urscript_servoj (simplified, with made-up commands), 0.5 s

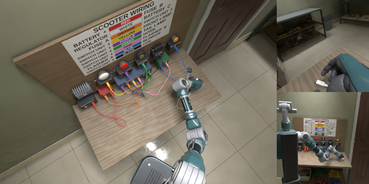R joints -11 37 46 74 -22 -86 144, 154 -785 54, 10 -71 -69, -99 -11 -2, 21, tips 15 21 124, 15 72 125, 7 43 74, -10 40 66, -22 39 60. Torso joints 741. Base. Camera 264 -163 1127, 17 -29 -94, -87 -49 0
servoj([-0.1968, 0.6479, 0.7995, 1.2887, -0.3792, -1.5050, 2.5212])
rq_move(198)
set_thumb([0.015, 0.021, 0.124])
set_index([0.015, 0.072, 0.125])
set_middle([0.007, 0.043, 0.074])
set_ring([-0.010, 0.040, 0.066])
set_little([-0.022, 0.039, 0.060])
set_torso([0.741])
set_base([0.000, 0.000, 0.0000])

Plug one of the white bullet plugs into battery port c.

servoj([-0.1973, 0.6440, 0.8011, 1.2328, -0.3820, -1.4493, 2.5363])
rq_move(207)
set_thumb([0.015, 0.025, 0.124])
set_index([0.016, 0.068, 0.125])
set_little([-0.021, 0.040, 0.059])
set_base([0.000, 0.000, 0.0001])
